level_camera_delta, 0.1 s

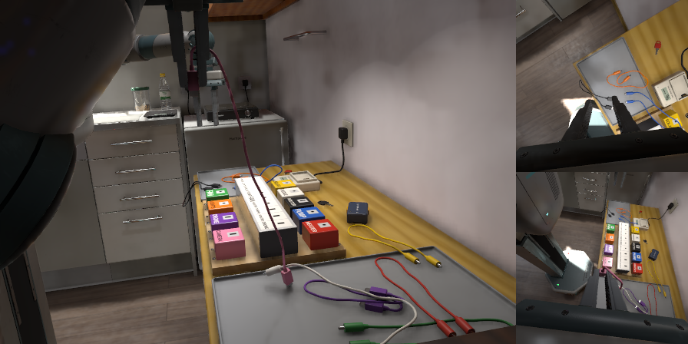R -93 13 580, -11 79 60, 98 1 18, 14. L -179 187 1342, 0 100 0, 98 1 -18, 46. Base. Camera 400, -2 26 96, 100 6 0

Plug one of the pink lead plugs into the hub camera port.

R506494486500500500486 L500500500 B500500500
